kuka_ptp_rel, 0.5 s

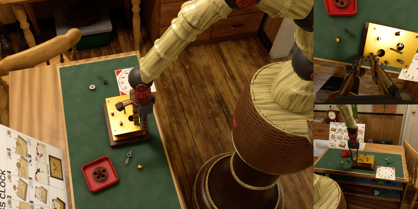R joints -4 22 38 89 0 31 157, 581 42 108, 0 0 -100, 45 -89 0, 26. Torso joints 385. Base. Camera 556 718 1220, -3 -57 -82, -100 1 3

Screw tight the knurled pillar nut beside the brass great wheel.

PTP_REL {A1 -0.01, A2 -0.04, A3 0.08, A4 -0.08, A5 -0.32, A6 0.08, A7 -62.59}
GRIP(32.0)
